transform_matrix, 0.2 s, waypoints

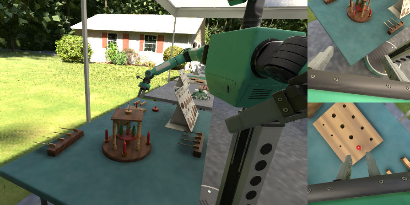R 439 -693 131, 37 21 -91, 46 -89 -1, 31. L 360 489 431, 21 -72 -66, -96 -28 -1, 110. Base. Camera 564 685 515, -17 -94 -30, -98 15 8
right matrix: 0.804 0.464 0.371 0.439 0.416 -0.886 0.206 -0.693 0.424 -0.011 -0.906 0.131; gripper: 0.031
left matrix: 0.178 -0.961 0.211 0.360 -0.638 -0.276 -0.719 0.489 0.750 -0.007 -0.662 0.431; gripper: 0.110
base: 0.000 0.000 0.000

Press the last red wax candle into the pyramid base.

right matrix: 0.806 0.462 0.369 0.444 0.416 -0.887 0.202 -0.692 0.421 -0.009 -0.907 0.113
left matrix: 0.178 -0.961 0.211 0.360 -0.637 -0.276 -0.720 0.489 0.750 -0.006 -0.661 0.431
